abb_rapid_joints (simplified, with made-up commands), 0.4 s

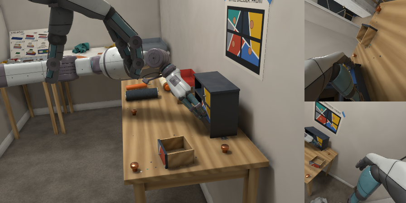R joints 148 57 -72 111 84 -97 52, 685 -249 416, 0 0 -100, 100 0 0, 119, tips 21 -14 152, 30 130 154, 6 130 155. L joints 114 45 -71 73 96 -50 -72, 991 262 86, 56 9 -82, -15 99 0, 113, tips 21 9 153, 30 -125 155, 10 -123 154. Torso joints 275. Base. Camera 749 -717 536, 7 92 -38, 99 -10 -7
T_ROB_R: MoveAbsJ [147.7,57.2,-72.3,111.1,83.7,-97.1,52.2], v10, fine, tool0;
T_ROB_R: g_MoveTo 119.0;
T_ROB_R: Set_thumb [21.3,-13.6,151.9];
T_ROB_R: Set_index [29.9,129.6,153.6];
T_ROB_R: Set_middle [5.8,130.2,154.5];
T_ROB_L: MoveAbsJ [113.9,44.6,-71.3,72.9,96.2,-50.5,-72.4], v10, fine, tool0;
T_ROB_L: g_MoveTo 113.0;
T_ROB_L: Set_thumb [21.4,9.3,153.2];
T_ROB_L: Set_index [29.9,-124.9,154.6];
T_ROB_L: Set_middle [9.7,-123.4,154.2];
Set_torso [275.4];
Set_base [0.0,0.0,0.0];

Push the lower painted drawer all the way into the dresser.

T_ROB_R: MoveAbsJ [147.8,57.3,-72.2,111.2,83.8,-97.2,52.3], v20, fine, tool0;
T_ROB_R: Set_thumb [21.2,-13.5,151.9];
T_ROB_L: MoveAbsJ [114.4,48.4,-73.2,81.1,92.2,-48.5,-64.0], v100, fine, tool0;
T_ROB_L: g_MoveTo 114.7;
T_ROB_L: Set_thumb [21.4,9.4,153.4];
T_ROB_L: Set_index [29.7,-125.0,154.7];
T_ROB_L: Set_middle [-4.3,-126.5,154.6];
Set_base [0.5,0.0,0.0];
